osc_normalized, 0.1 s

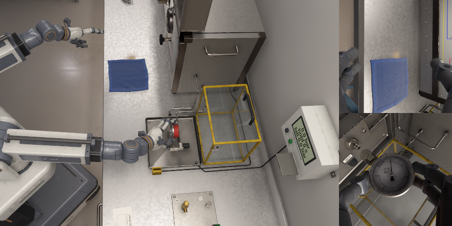R 547 -537 996, 88 -14 -45, 46 46 75, 55, tips 0 -42 145, 12 31 146, -12 30 146. L 653 49 1025, 75 -15 -64, 48 -54 69, 106, tips 0 62 145, 12 -61 147, -12 -61 147. Camera 76 -787 2111, 41 24 -88, 63 -77 8

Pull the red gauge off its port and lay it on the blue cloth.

[-0.002, -0.001, 0.040, 0.000, 0.000, 0.000, 0.35, 0.000, 0.000, 0.000, 0.000, 0.000, 0.000, 0.000, 0.000, 0.000, 0.000, 0.000, 0.000, 0.000, 0.000, 0.000, -0.68, 0.000, 0.000, 0.000, 0.000, 0.000, 0.000, 0.000, 0.000, 0.000]
